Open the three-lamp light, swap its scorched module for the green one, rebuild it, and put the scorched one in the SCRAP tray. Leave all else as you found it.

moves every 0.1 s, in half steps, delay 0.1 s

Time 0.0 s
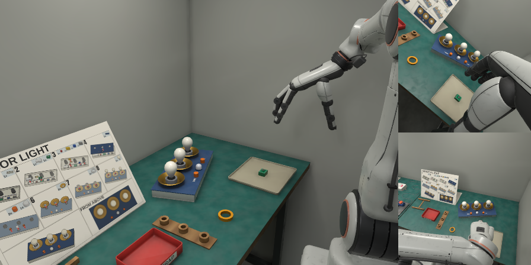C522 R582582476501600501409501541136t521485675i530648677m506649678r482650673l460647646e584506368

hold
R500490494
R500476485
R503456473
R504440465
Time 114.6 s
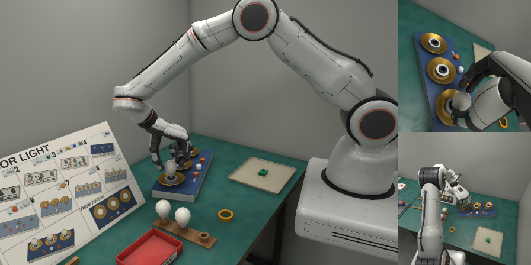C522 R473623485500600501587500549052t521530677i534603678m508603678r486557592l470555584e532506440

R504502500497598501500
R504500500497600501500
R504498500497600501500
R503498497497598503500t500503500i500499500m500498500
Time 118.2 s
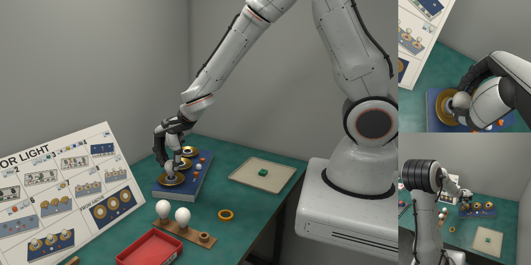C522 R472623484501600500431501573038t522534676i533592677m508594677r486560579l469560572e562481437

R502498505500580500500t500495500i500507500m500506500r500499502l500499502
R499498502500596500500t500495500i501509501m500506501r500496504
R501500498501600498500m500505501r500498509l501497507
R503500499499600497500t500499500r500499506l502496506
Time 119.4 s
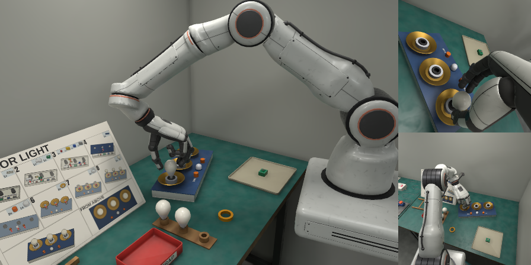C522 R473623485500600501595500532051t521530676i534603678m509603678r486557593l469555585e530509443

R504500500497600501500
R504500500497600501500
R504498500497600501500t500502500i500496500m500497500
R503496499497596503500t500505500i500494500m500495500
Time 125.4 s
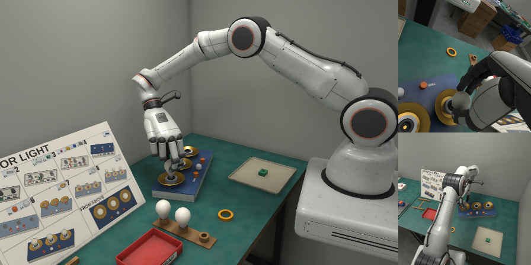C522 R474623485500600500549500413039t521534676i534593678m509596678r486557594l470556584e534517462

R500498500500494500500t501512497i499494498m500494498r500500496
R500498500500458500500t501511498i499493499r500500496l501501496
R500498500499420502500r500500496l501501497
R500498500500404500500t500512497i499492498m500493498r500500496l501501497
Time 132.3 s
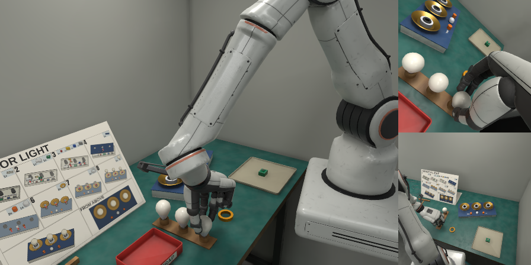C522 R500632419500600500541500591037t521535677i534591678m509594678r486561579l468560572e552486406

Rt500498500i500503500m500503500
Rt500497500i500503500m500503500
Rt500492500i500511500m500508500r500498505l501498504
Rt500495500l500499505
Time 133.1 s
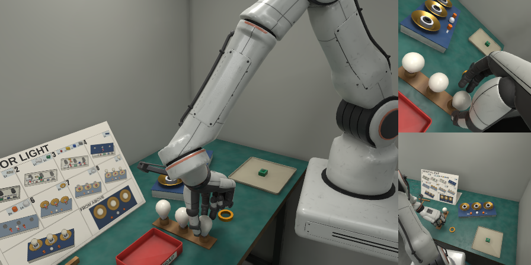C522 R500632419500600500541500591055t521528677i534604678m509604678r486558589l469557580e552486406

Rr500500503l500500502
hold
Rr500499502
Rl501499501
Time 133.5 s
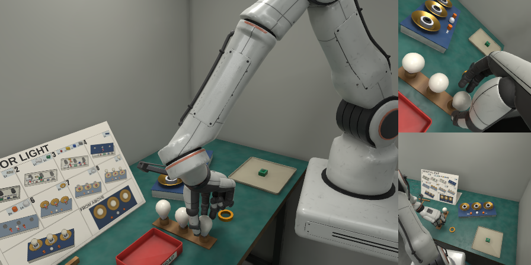C522 R500632419500600500541500591055t521528677i534604678m509604678r486559592l469557583e552486406

Rr500499501
Rl501499501
hold
hold
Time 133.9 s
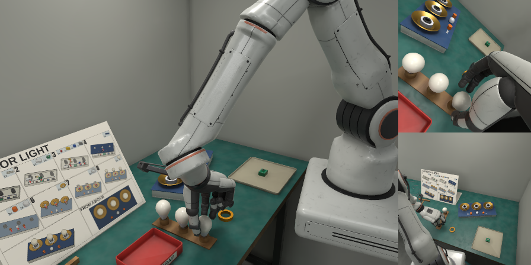C522 R500632419500600500541500591055t521528677i534604678m509604678r486557593l470556584e552486406

hold
hold
R502472501
R501446507t500504500i499497500m500498500
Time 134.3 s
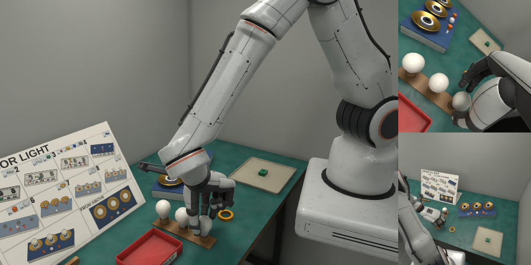C522 R500632419500600500541500591055t521528677i534604678m509604678r486557593l470555584e552486406

R500442532500508500500t501503500i499499500m500499500
R494456560500516500500t501509498i499496499m500497499r500500498l500500499
R490476582500520500500t500501500i500499500m501500500r500500501l500500501
R488492597500524500500t500506499i500497500m500497500r500500499l500500499
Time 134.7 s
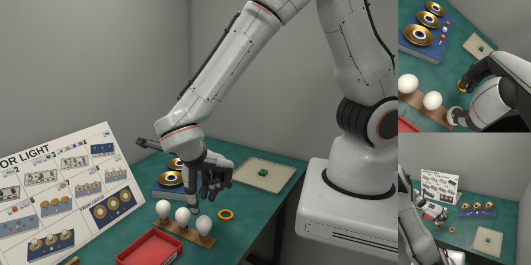C522 R499621428500600499548501588046t522534676i533601678m509602677r486557593l470555584e558482411

R488500603503528499500t500498501i501500501m500499501r500500501l501500501
R487500605503530499500t500503500i500498500m500498500l501500500
R488502603502530501500t500497500i500499500
R488502601502532501500t500498500i500499500
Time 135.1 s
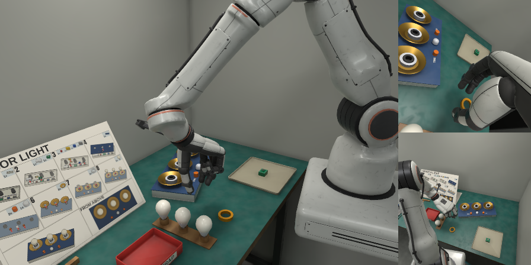C522 R496621450500600499565501576044t522535676i534600678m509601678r486557594l470555584e554484420

R490502602502534501500
R488502603502534501500i500501500
R488502601502534501500
R488502601503534499500
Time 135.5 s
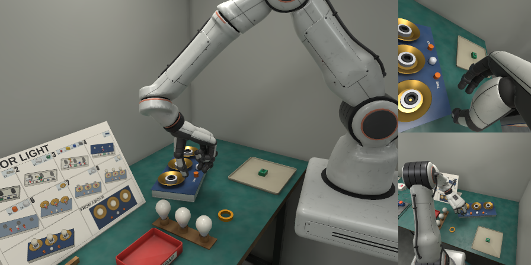C522 R493621473500600499583501556046t521533676i534600678m509600677r486557594l470555584e547489432

R489500599504534500500
R487500600504532502500
R488500603501532503500
R488502601502532501500
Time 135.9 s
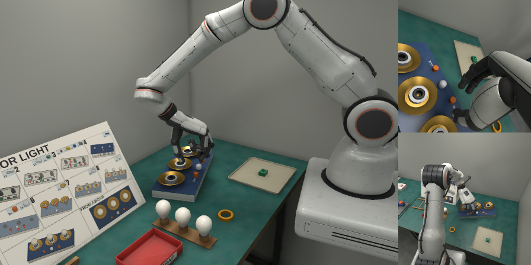C522 R490622495501600499594500533046t521533676i534600678m509600677r486557594l470555584e540498445

R488502601502530501500
R487502599502528501500
R489500595501526503500
R489502589501522503500
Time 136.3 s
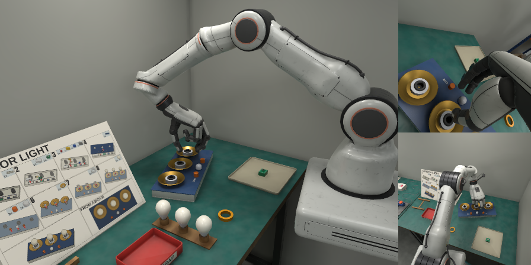C522 R487622520501600499600499508046t521533676i534600678m509600677r486557594l470555584e535516463

R489502578502516501500
R492502562502512501500
R492500544503508503500
R495498533503506503500
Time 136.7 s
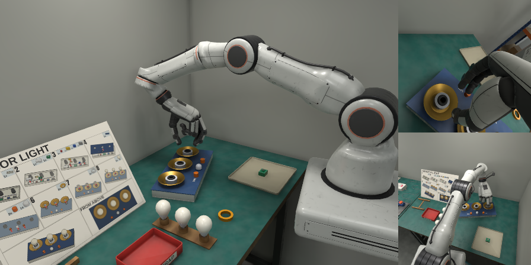C522 R486623534501600499600499497046t521533676i534600678m509600677r486557594l470555584e533529470

R498498516
hold
hold
hold
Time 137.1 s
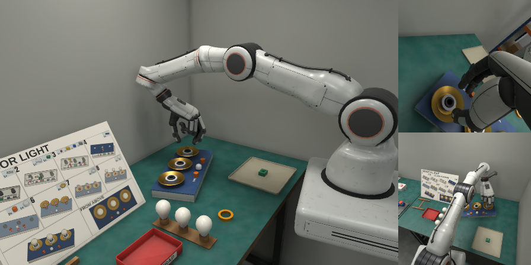C522 R485623537500600500600500495046t521533676i534600678m509600677r486557594l470555584e532534473

hold
hold
R501498498
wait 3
R504508506
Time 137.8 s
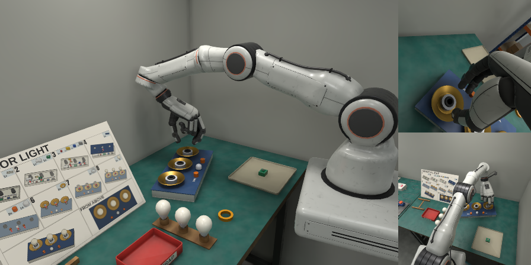C522 R485623537500600500600500496046t521533676i534600678m509600677r486557594l470555584e532534472

R507520514
R507528514
R505528509
R503528503
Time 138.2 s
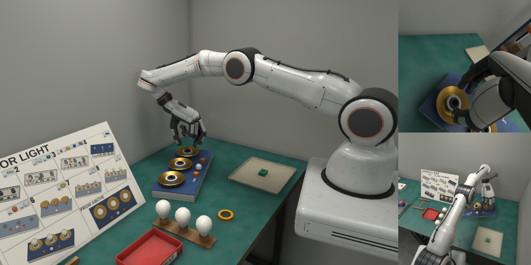C522 R486628539500600500600500496046t521533676i534600678m509600677r486557594l470555584e532538474

R502524501
R503520499
R503516499t500502500i500497500m500498500
R501508498500500500500t500504500i500495500m500496500
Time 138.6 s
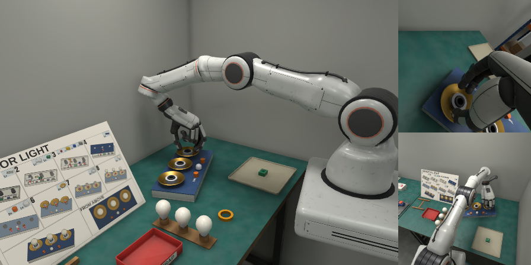C522 R486633540500600500600500496046t521533676i534600678m509600677r486557594l470555584e532541475

Rt500504500i500495500m500496500
R503502499t500504500i500495500m500496500
R503506499t500503500i500495500m500496500
Rt500503500i500495500m500496500
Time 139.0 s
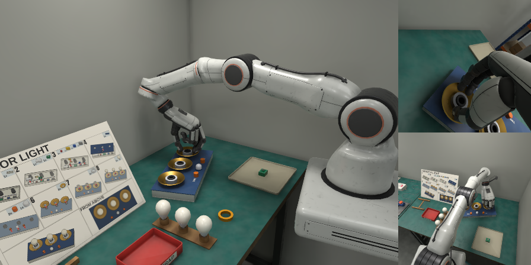C522 R486634540500600500600500496036t522538676i534594678m509595677r486557594l470555584e531543475

Rt500498500i500495500m500496500
Rt500502500i500498500m500499500
R503502499t500506499i500497499m500498499r500500498l500500499
Ri499498499m500499499r500500496l500501497
Rt501508499i499497499m500497499
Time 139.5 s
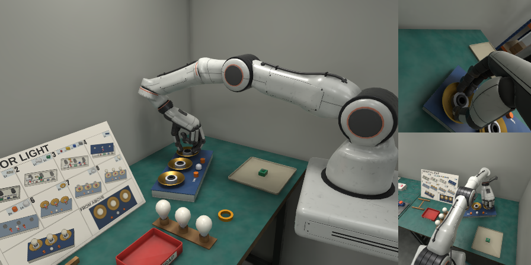C522 R486635540500600500600500496032t521538677i534590678m509593678r486557593l470555583e531543475

R503500499500496500500t501507499r500501497l500501497
R503500499500472500500r500501498
R501502498500446500500i500496499
R501500498501436498500
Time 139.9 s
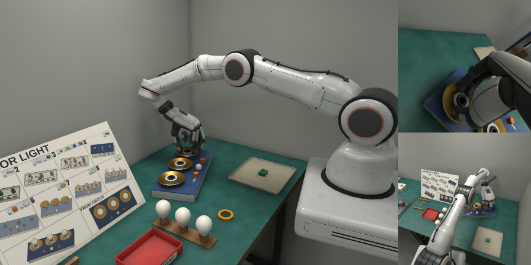C522 R485635540500600499600500510032t522539677i533590678m509593677r486558589l469557580e531539474

R501500498503428499500
R503502499502420501500
R503500499502414501500
R503500499503412499500
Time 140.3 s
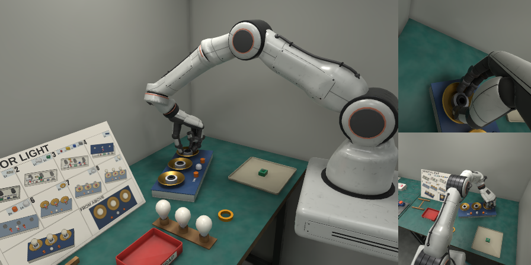C522 R485635540500600499578501562031t522538677i534590678m509592677r486558589l469557580e535519466

R503500499503408499500
R503502499502406501500
R503502499500404500500
R503500499502404501500
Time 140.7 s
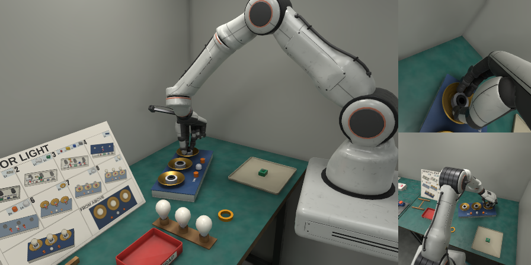C522 R485635539500600500518500598031t523538677i534589678m509592677r486558589l469557580e545502461

R503502499502404501500t498508499i499498500r500500499
R505502498499426502500t499504499i500499500m500499500
R504502500499466502500t500499500i500499500m500499500r500500501
R504500502i500500499m500500499r500500501
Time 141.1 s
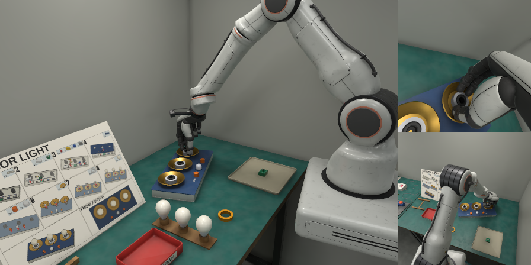C522 R485634539501600500459501591032t523539677i534591678m509593678r486558588l469557580e555495462

R502496501t500497500i500501499m500501499
R502494501502522501500t500497500i500502500m500502500
R502494505502562501500t500497500i500502500m500503500
R500496504500590500500t499496500i500508500m500506501r500500502l500499502
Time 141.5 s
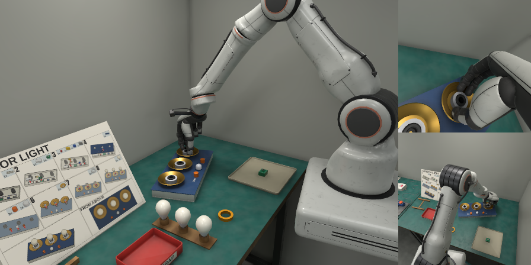C522 R485634539500600500470500595037t523535677i534592678m509594677r486558589l469557580e555494462

R500498500500598500500t499498500r500500503l500500502
R503498499501598498500l500500502
R503498499501596498500r500500503l501500502
R502498501499594497500i499501500m500501500r500499502
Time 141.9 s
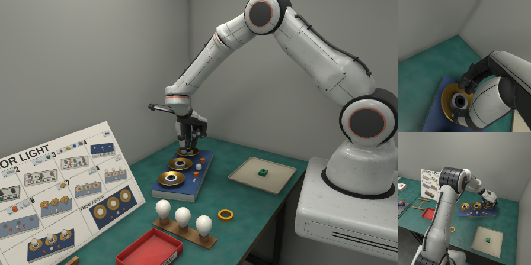C522 R485634540499600500541500591046t522533677i534600678m509599678r486558592l469556582e545502461

R502500501499594497500l501499502
R501500498498588499500
R502500496498584499500t500505500i500496500m500496500
R503500499498576499500t500506500m500495500
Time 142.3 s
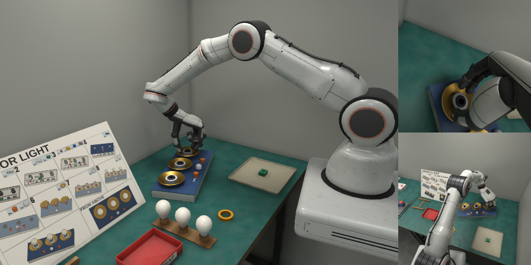C522 R485634540500600501589500545046t522533677i533600678m509600678r486557594l470555584e535519466

R503500499498568499500m500495500
R503500499497562501500t499505500i500496500m500495500
R503504499497538501500t499504500i500496500m500495500
R503508499t500505500i500496500m500495500
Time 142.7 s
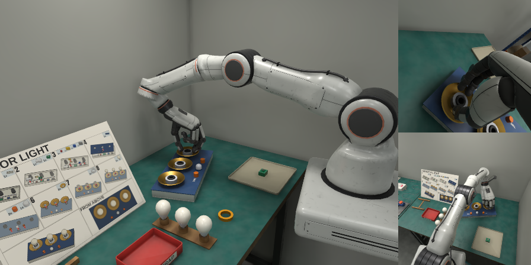C522 R486634540500600500600500498033t521540677i533594678m509593678r486557594l470555584e531539474

Rt501499500i500496500m500501500
Ri500496501
Ri500496500
Rt500505499i500500499m500498500
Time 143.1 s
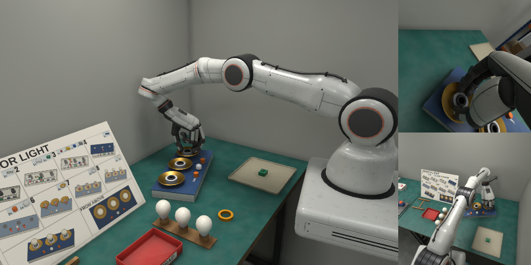C522 R486634540500600500600500496032t521538677i534590679m509593678r486557594l470555584e531543475

R503504499500496500500t501510498i500499499m500496499r499500498l500501498
R501504498500474500500r499501496l500501497
R501502498500450500500t501508498l500501497
R503502499500440500500r500501497l500500497
